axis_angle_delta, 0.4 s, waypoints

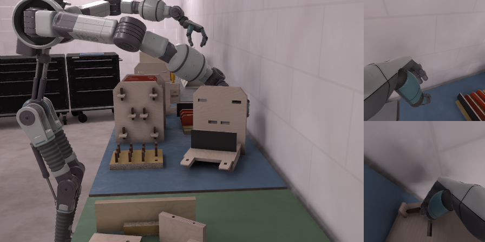R 900 -471 126, -15 -62 -77, 91 -39 13, 0, tips 21 49 153, 25 67 156, 9 54 93. L 812 356 415, -1 -47 -88, -100 2 -1, 42, tips 21 -27 153, 34 -89 154, 9 -89 154. Base. Camera 555 -2007 565, 6 96 -26, 100 -7 -1

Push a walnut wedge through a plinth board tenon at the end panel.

right rotation: -1.00 -0.07 0.07 2.6; thumb: 0.0 0.4 -0.1; index: 0.0 -0.5 -0.1; middle: 0.0 0.0 -0.5
left position: 0.0 -0.1 0.0; gripper: 4.1; thumb: 0.0 0.0 0.0; index: 0.0 0.0 0.0; middle: 0.0 0.0 0.1
base: 0.0 0.0 0.0
